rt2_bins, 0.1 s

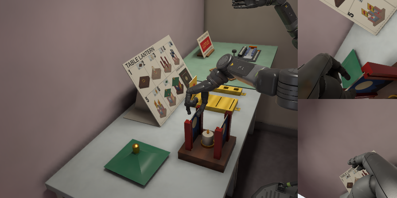R 442 -251 492, 16 99 3, 99 -17 3, 96, tips 15 -12 123, 21 106 124, 4 106 125, -13 107 122, -28 104 102. L 490 376 177, 1 43 -90, -100 -3 -3, 10, tips 15 -29 125, 15 -65 125, 7 -43 74, -10 -40 66, -21 -39 59. Base. Camera 199 1169 725, 46 -74 -49, -87 -48 -9

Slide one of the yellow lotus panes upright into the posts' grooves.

0 128 128 128 128 128 128 0 128 128 128 128 128 128 128 128 128 128 128 128 128 128 128 130 119 135 129 129 128 229 128 128 128 128 128 128 128 128 128 128 128 128 128 128 128 128 128 128
